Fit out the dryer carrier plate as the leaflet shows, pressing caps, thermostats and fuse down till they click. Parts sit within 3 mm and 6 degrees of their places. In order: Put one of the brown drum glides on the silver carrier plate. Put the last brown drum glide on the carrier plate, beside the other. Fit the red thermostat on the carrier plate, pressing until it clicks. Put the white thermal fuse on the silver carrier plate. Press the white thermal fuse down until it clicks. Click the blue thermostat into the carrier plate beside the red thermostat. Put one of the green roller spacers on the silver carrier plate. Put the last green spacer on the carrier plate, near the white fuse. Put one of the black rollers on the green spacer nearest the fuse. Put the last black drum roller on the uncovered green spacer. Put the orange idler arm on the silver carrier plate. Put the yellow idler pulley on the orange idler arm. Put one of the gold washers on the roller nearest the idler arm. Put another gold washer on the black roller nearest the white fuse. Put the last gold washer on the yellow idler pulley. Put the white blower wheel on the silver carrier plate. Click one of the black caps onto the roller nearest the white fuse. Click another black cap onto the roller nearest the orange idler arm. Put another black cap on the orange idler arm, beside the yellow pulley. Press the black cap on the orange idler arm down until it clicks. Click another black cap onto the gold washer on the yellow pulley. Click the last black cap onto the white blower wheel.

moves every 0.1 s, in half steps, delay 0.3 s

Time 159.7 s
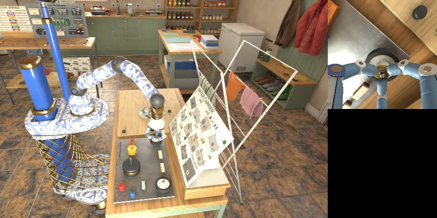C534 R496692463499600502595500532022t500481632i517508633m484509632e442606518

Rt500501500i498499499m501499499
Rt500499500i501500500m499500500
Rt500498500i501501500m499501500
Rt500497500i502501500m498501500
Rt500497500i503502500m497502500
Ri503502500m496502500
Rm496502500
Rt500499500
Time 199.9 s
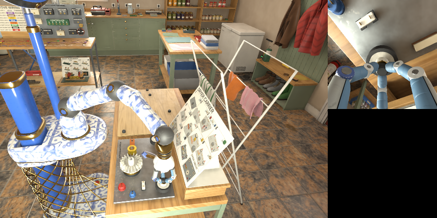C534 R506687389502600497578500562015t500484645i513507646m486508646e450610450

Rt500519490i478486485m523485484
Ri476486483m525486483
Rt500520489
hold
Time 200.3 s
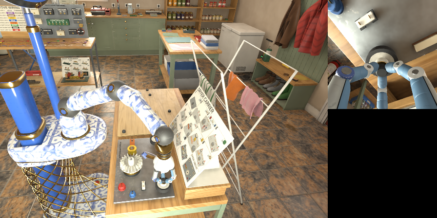C534 R506688389502600497578500562015t500484645i512507645m486508645e451611451

Ri476486483m525485483
Rm526485482
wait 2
R498508500
R498502500t500516492i481488488m520488488
R498500500t500506498i493496497m507496497
Rt500499500i500501500m500500501
Rt500499500i501501500m499500500
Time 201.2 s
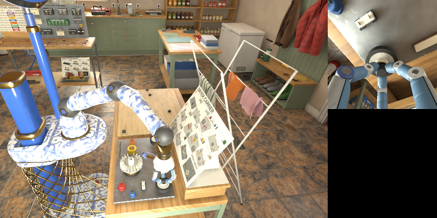C534 R506688389502600497578500562015t500484645i512507645m486508645e451611451

Rt500498499i501501499m499501499
Rt500498499i501501499m499501499
Rt500497499i502501499m499501499
Rt500499500
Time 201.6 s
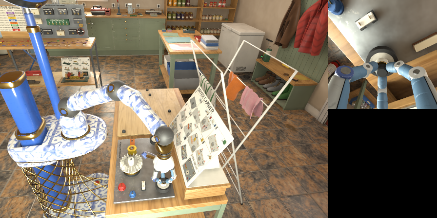C534 R506688389502600497578500562019t500482646i514509645m484509646e450610451

R500498500
R500482500
R499466506
R496460538t500499501i502501501m499500501
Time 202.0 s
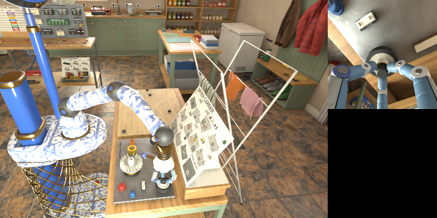C534 R506688389502600497578501562023t500480645i515510644m483510645e450611451

R492464576500498500500t500497501i503501502m498501501
R486472609i504502502
R484482627502498502500m498501501e473446595
R482492637t500499501e468454596
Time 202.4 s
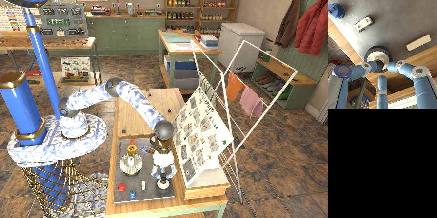C534 R505682394502600497578500563024t500480646i516510645m482511646e449607453

R484496637502496502500e463458589
R482498637502496502500t500499500i501500500e459462580
R482500639e458468574
R482502639502498502500e457474568
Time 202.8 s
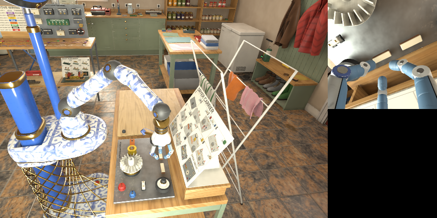C534 R503679421502600497577500564030t500477646i519512646m480512647e443595472

R484500637502496502500e458480562
R486500636e460486558
R490500636502496502500e463490555
R494500637e471498552
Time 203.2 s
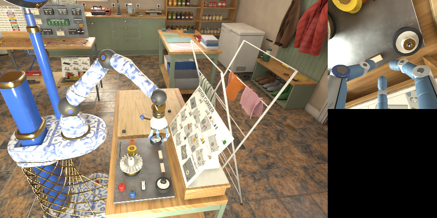C534 R499678450502600498576500565031t500477646i520511646m480512647e434587489

R505500634504498503500e480508549
R521500631504498503500
R543502624502496502500
R567510610
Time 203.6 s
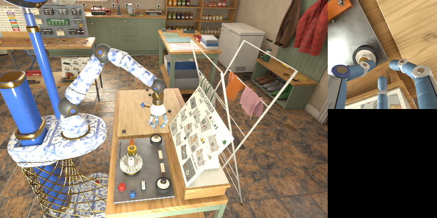C534 R498678479501600498574500567031t500476646i520511646m480512647e425585501

R586524595
R587542577502498498500
R573554560
R550548541504498499500
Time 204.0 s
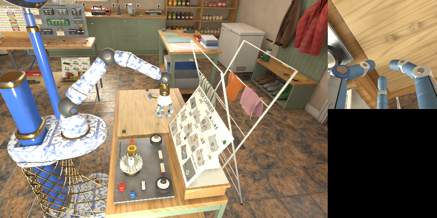C534 R511681506499600498573502568031t500476646i520511646m480512647e432597511

R531534521e524542502
R515516507
hold
R500500498
